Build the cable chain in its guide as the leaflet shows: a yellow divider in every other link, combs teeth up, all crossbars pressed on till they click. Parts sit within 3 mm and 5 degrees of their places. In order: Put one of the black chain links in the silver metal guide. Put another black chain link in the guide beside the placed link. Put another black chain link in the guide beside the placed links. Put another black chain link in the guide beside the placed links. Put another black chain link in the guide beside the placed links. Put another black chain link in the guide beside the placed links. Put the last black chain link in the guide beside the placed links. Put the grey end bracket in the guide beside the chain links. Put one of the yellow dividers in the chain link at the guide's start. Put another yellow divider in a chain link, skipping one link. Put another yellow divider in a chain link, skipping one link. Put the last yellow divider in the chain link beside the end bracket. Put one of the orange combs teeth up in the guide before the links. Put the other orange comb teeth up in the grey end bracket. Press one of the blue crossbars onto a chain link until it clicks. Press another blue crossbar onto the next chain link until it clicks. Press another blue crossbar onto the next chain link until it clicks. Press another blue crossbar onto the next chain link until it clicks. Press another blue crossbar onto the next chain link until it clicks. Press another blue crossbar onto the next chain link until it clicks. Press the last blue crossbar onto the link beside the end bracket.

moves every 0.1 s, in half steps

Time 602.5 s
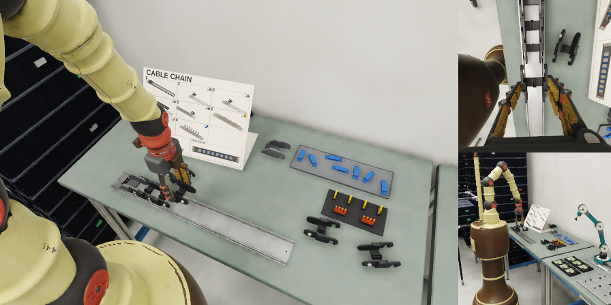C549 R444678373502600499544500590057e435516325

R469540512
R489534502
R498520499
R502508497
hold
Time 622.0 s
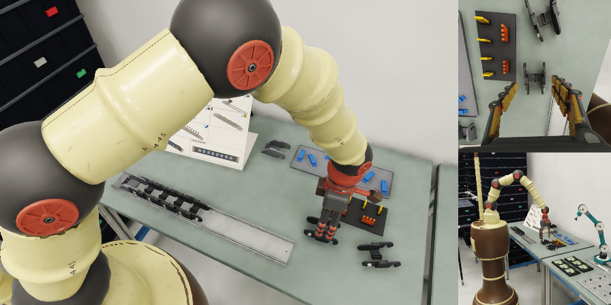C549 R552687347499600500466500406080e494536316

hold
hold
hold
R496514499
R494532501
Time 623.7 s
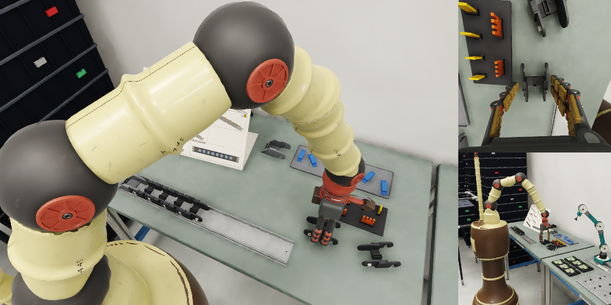C549 R551698347499600500466500406073e498542319

hold
hold
hold
hold
hold
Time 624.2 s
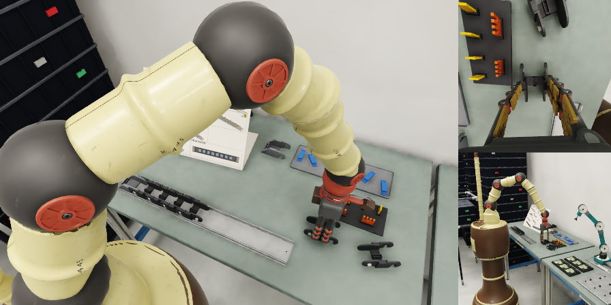C549 R551698347499600500466500406057e498542319

hold
hold
R496468499
R490440500500504500500
R464426505500516500500
R431434509499532502500
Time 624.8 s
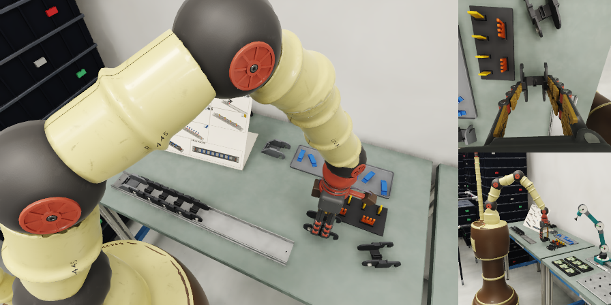C549 R548688348499600501461500408057e492535317

R423452513500550500500
R429470512500564500500
R436484510499570502500
R444486508500572503500
R447488508500572503500
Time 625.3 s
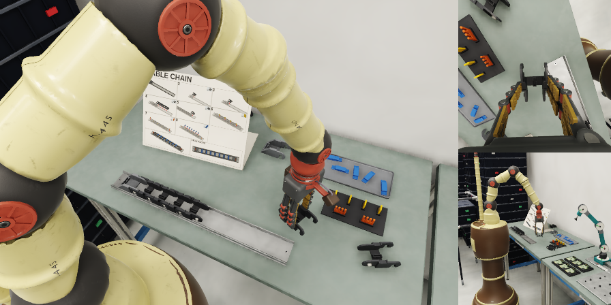C549 R531681350500600500418500442057e480526316

R446488510500572500500
R444490508500570500500
R441490509500570500500
R442492507502572501500
R444492508500572503500
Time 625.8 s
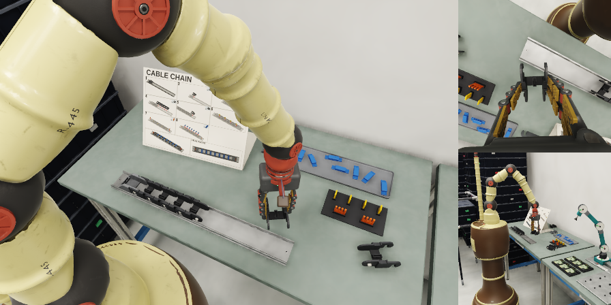C549 R517679353500600500400500504057e471522316

R445492507500570503500
R447492508500570500500
R444494508500572500500
R444494508500572500500
R444494508502572501500
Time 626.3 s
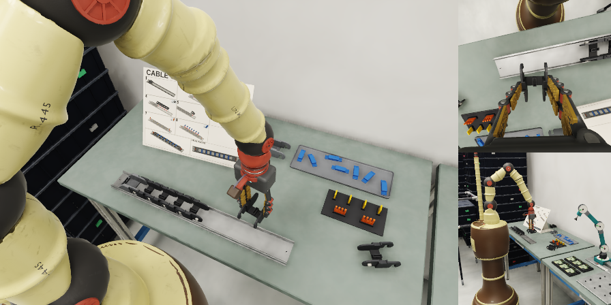C549 R503678355501600500423501563057e463519316

R445494507500570503500
R445494507500570503500
R447496508502572501500
R447496508502572501500
R445498507502572501500
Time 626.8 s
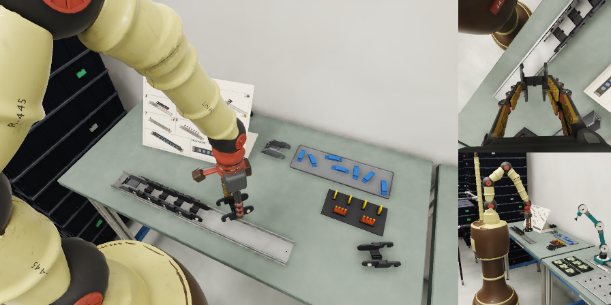C549 R488677357500600500477500597057e456517317

R444500508502572501500
R441502509500570500500
R438504509502564501500
R437512508502554501500
R449524505502538501500
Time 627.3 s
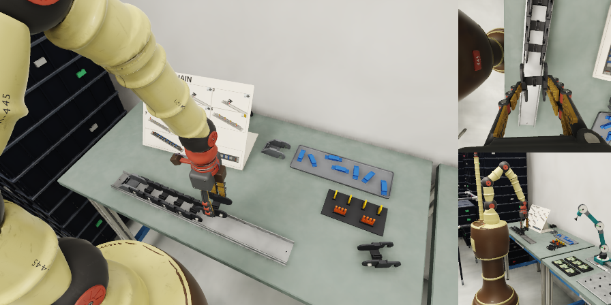C549 R473679360501600500535500594057e449517318

R466532505500524503500
R484528501500512503500
R496518499
R501508496
R501500496
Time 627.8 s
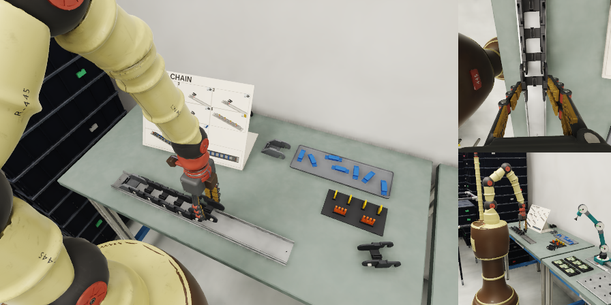C549 R468686361500600500545500589057e449520324

hold
hold
hold
hold
R502498497
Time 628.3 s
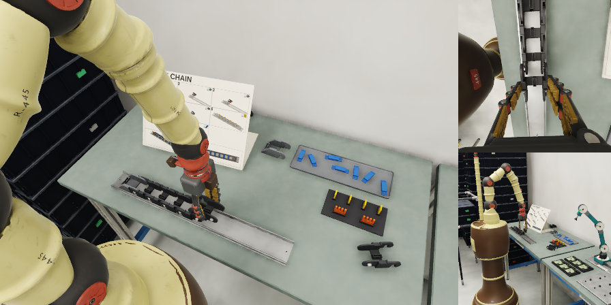C549 R468686361500600500545500589057e449520324

R504498495
hold
hold
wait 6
R501498498
R503502500
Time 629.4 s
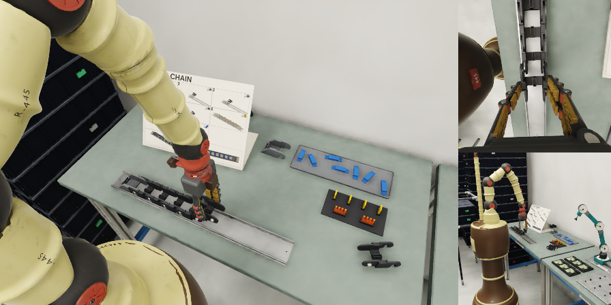C549 R468686361500600500545500589057e450520324

R504506498
R502508497
R500508497
R500508497
R500510497
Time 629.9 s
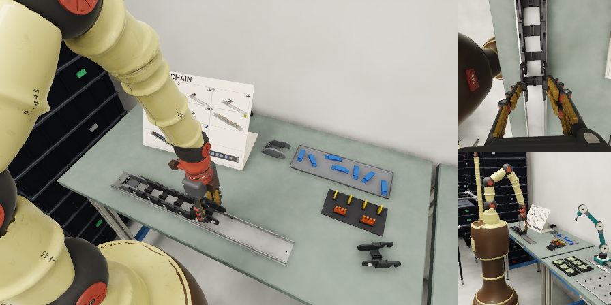C549 R469689361500600500545500589057e451522326

R500510497
R501508498
R501508498
R502508497
R501508496
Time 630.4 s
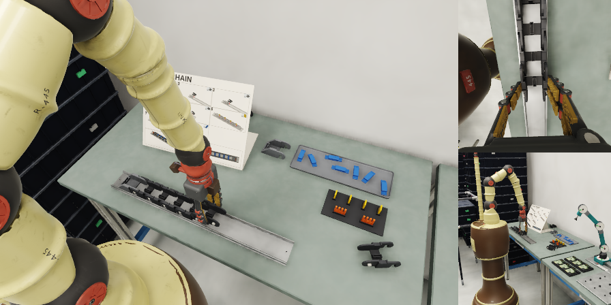C549 R469692360500600500545500589057e452524328

R500508497
R500510497
R501510498
R500508497
R500508497
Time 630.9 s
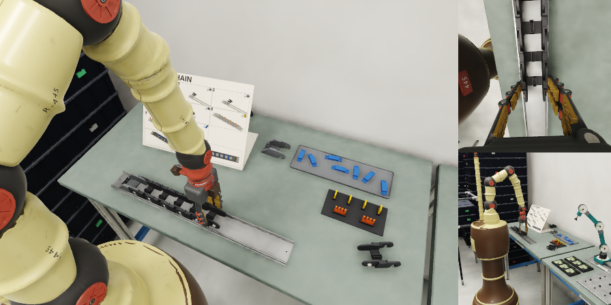C549 R469695360500600500545500589057e453527331

R501508498
R501510498
R501508498
R501496498
hold
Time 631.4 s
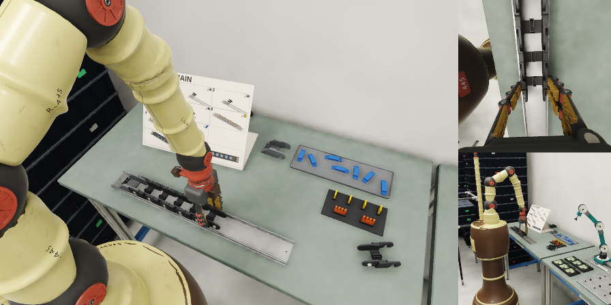C549 R469697360500600500545500589057e454528332

hold
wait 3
R501498498500500500517
hold
hold
hold
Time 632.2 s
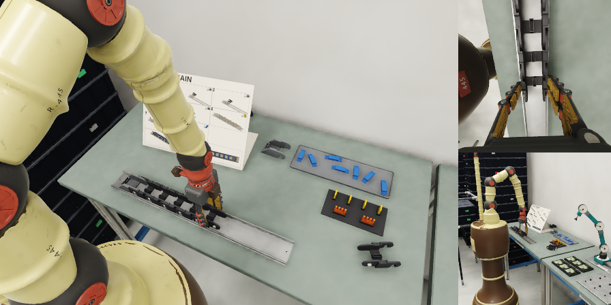C549 R469697361500600499545500589060e454528332

hold
hold
hold
hold
hold
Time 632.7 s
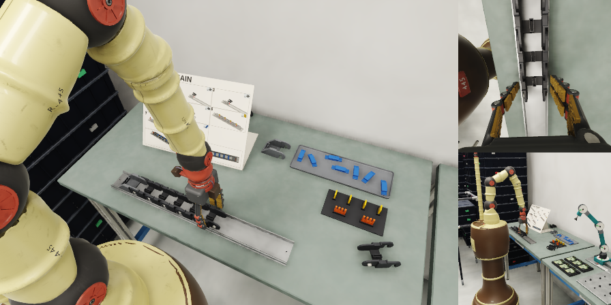C549 R469697360500600499545500589074e454528332

R502470497
R512446494500500500506
R546442484
R581458471500498500500
R612470466500492500500
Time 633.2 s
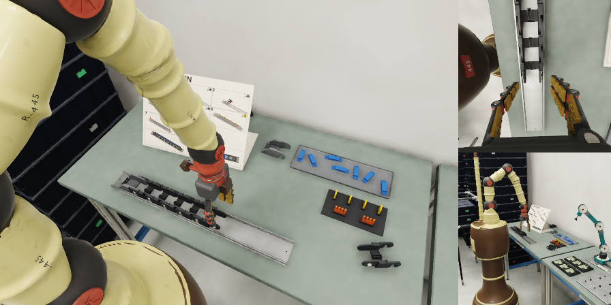C549 R480686357500600500544500590077e455521323

R625478463500488500500
R629482461498486499500
R628484458498484499500
R628486458500482497500
R628490458500482497500
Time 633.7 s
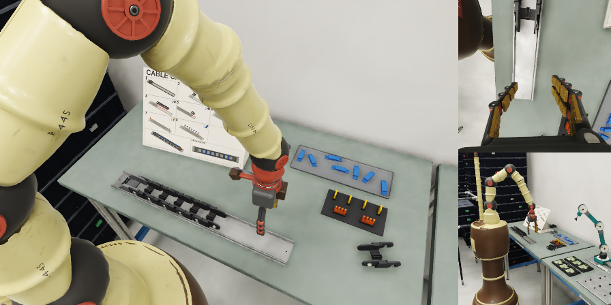C549 R514683348499600501530499595080e470522315

R629488461498482499500
R629488461498482499500
R627488460498482496500
R625490458498482496500
R626490461500482497500
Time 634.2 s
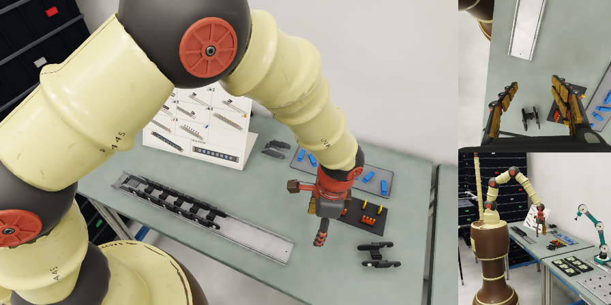C549 R547680338499600501515499599080e486528310

R626490461500484497500
R627492460500484497500
R623498462500484497500
R611506465500488497500
R594514470500492497500
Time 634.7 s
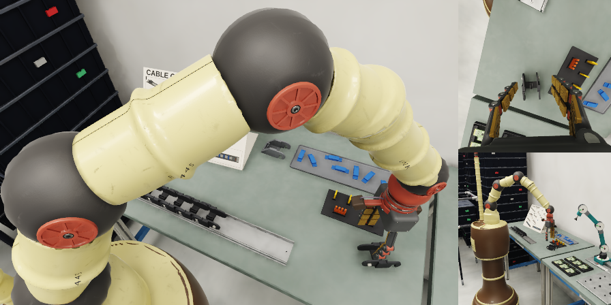C549 R579681330499600502502498600080e504539306

R565522479
R537530487500498497500
R514526495
R501516498
R497506500
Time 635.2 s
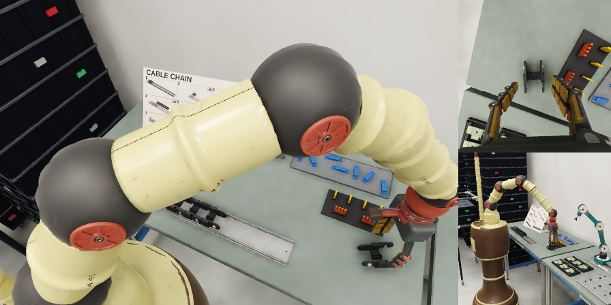C549 R587688327499600501500499600080e511547305

hold
hold
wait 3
R493494500
hold
hold
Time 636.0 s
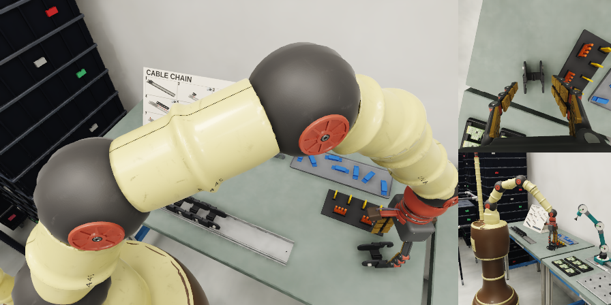C549 R586687328500600501500499600080e511547305

hold
hold
R495514496
R492532497500498500500
R492540497
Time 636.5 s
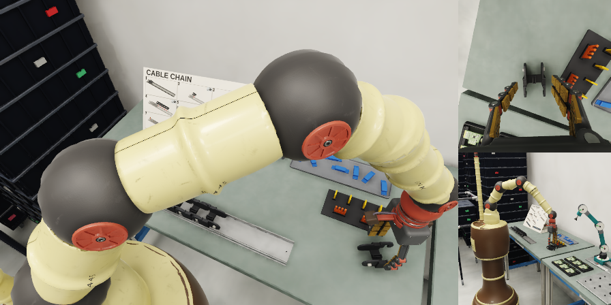C549 R585692327499600501499499600080e512549306

R498534499
R497524498
R496514499
hold
hold
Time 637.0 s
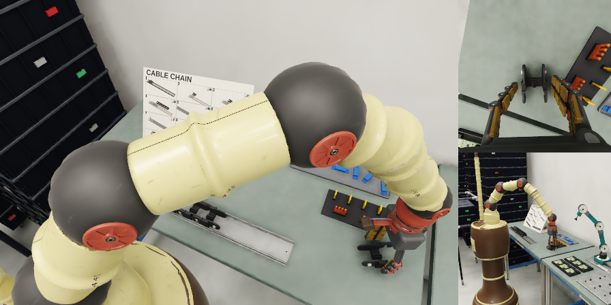C549 R585698327499600501499499600080e514553306

hold
R498496499500500500465
hold
hold
hold
hold
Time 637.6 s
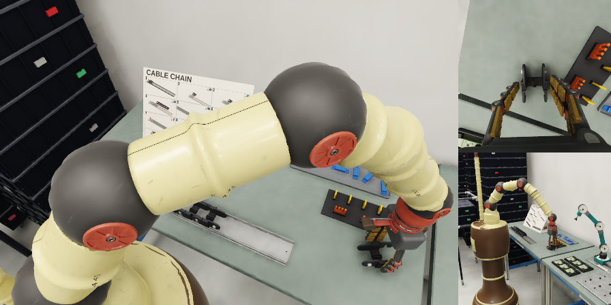C549 R586698327499600501499499600070e514553306

hold
hold
hold
hold
hold
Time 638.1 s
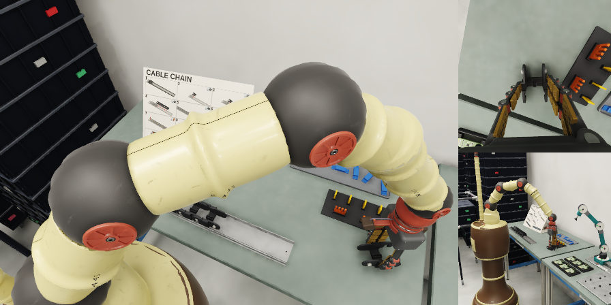C549 R585697327499600501499499600057e514553306

hold
hold
R496470499
R492444501
R466426509501492498500
R431432516500482500500
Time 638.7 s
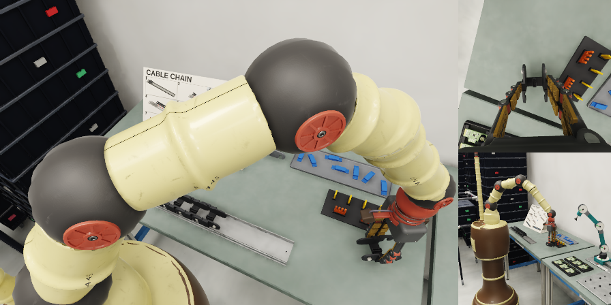C549 R581687328500600502496498600057e510546306

R409448522498464499500
R401464526499446502500
R405480524498436503500
R419484522500434503500
R424490519500432503500
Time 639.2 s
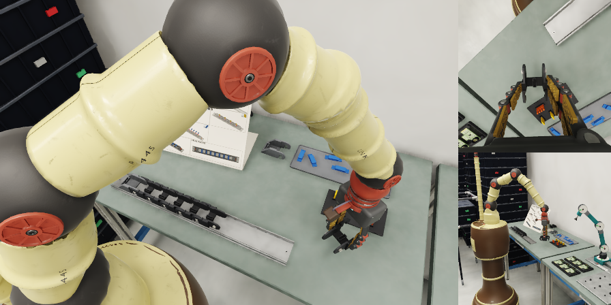C549 R558680334500600501447499585057e495532308

R424490519502432501500
R421490519500434500500
R420490521500434500500
R420490521499434502500
R421494519499434502500
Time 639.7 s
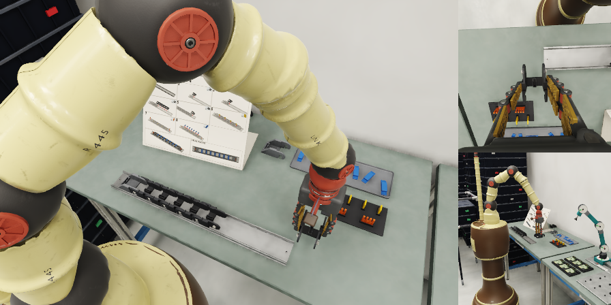C549 R538679339500600500408500539057e483526310

R423494520502434501500
R423492520502434501500
R421490519502434501500
R421492519500434503500
R423494520500434503500
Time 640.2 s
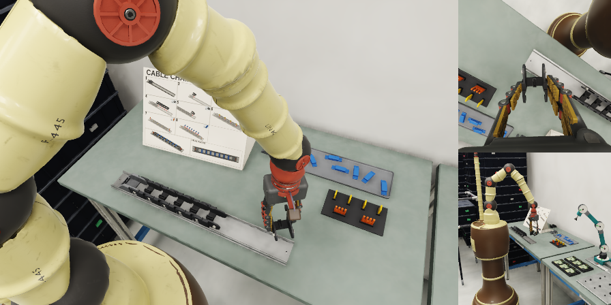C549 R518678344499600500402499480057e472521311

R425494521500432500500
R423494520500432500500
R420496518500434503500
R419498519500434503500
R417502521502436501500
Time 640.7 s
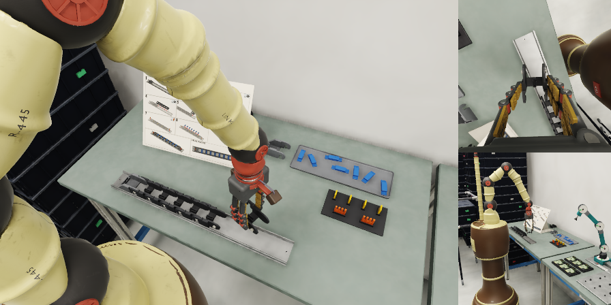C549 R498677350500600499432499427057e461518313

R415508521502444501500
R416516520502456504500
R437526515502472504500
R466532509502488501500
R486528502502496501500
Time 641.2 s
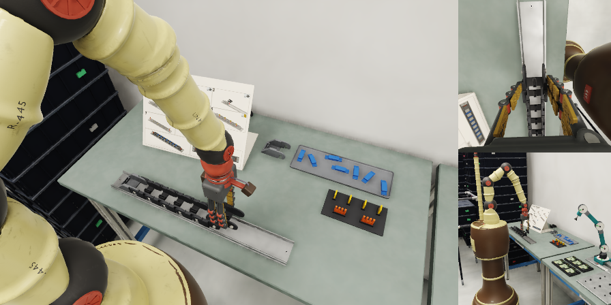C549 R482684354499600499455499411057e456519318

R497518500502500501500
R501506498
hold
R500498497
hold
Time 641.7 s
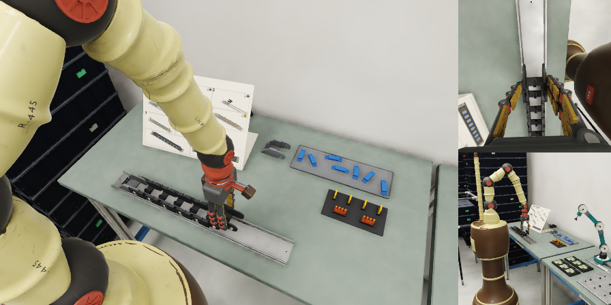C549 R482686354499600500455499411057e457521320

hold
hold
hold
R502498497
hold
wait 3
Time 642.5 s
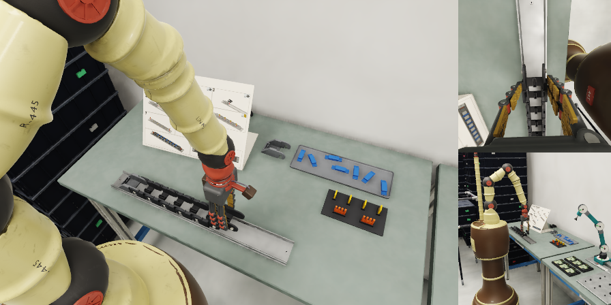C549 R482686354499600500455499411057e457521320

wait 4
R500498497
R498502499
R498506499
R500508497
R500508497
R500510497
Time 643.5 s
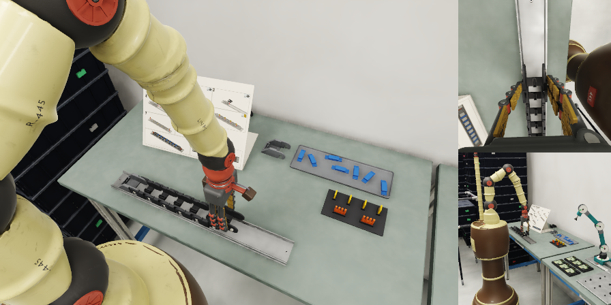C549 R482688354499600500455499411057e458522321

R500510497
R500508497
R500508500500500500500
R500508500
R500508497
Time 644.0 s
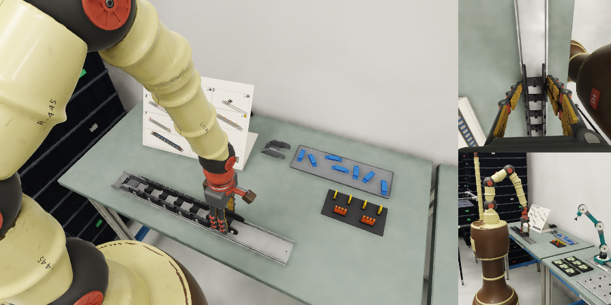C549 R482691354499600499455499411057e460525324

R500508497
R500510497
R501510498
R500510497
R500508497
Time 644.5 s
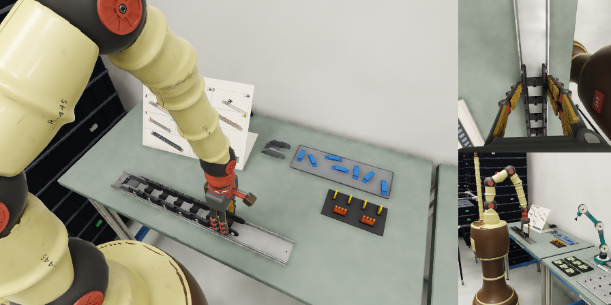C549 R482695354499600500455499411057e461527326

R498508499
R498508499
R500508497
R501508498
R500496497
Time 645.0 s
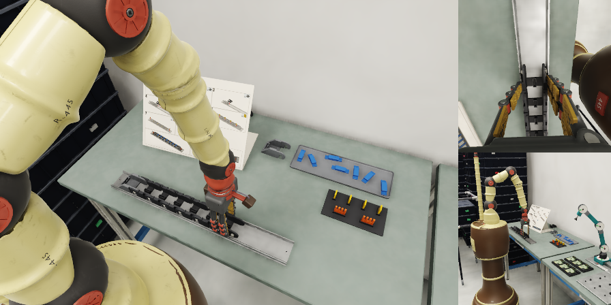C549 R482697354499600499455499411057e462528327

hold
hold
hold
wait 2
R501498498500500500517
hold
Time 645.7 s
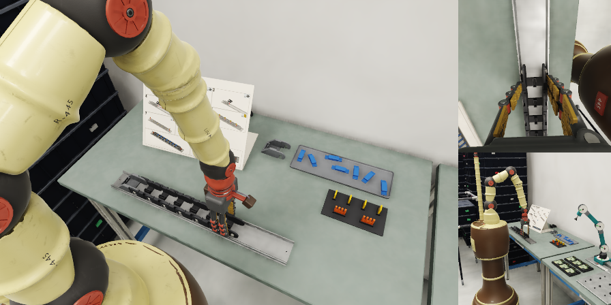C549 R482697353499600500455499411057e462528327

hold
hold
hold
hold
hold
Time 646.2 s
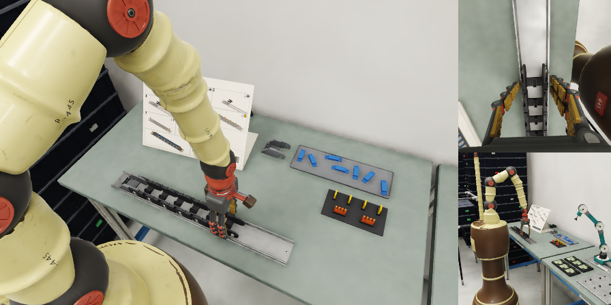C549 R482697354499600499455499411074e462528327

hold
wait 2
R500470500
R500440507500500500492
R500418530
R498412556
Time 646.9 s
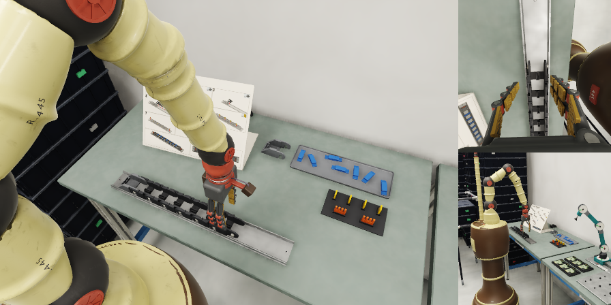C549 R482685358499600500455499411074e457522322

R503408584
R503406600
R503408604502500501500
R503408604
R502412606503500500500
